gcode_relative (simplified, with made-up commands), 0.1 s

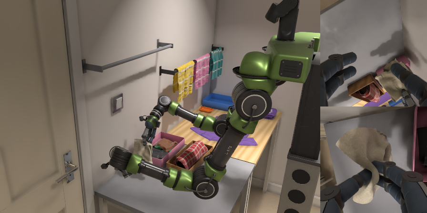R 639 29 171, 11 37 -92, 1 -93 -37, 0, tips 0 -9 145, 12 4 146, -12 5 147. L 607 270 164, 18 -52 -84, 81 -41 42, 50, tips 0 34 145, 12 -33 147, -12 -33 147. Base. Camera -125 1218 951, 46 -81 -37, -87 -50 1

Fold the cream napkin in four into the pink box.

T1 G91 G1 X3.1 Y-3.3 Z-1.6 A0.4 B0.3 C-0.1 S0.0
T2 G91 G1 X0.7 Y-1.7 Z-0.6 A-0.1 B0.1 C-0.2 S50.5
